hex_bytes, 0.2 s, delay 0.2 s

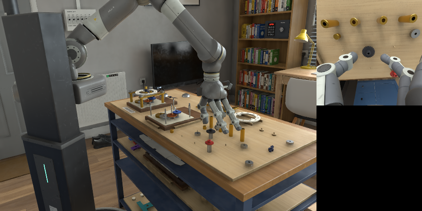R 198 377 947, 1 100 -1, 42 -2 -91, 55, tips 0 -40 176, 30 124 158, 0 38 178, -30 125 157. Base. Camera 461, -1 30 95, 100 5 0

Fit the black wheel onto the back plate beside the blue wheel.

7FE7FA8C9800800800B758008218018008008008007E2800800800800800800800
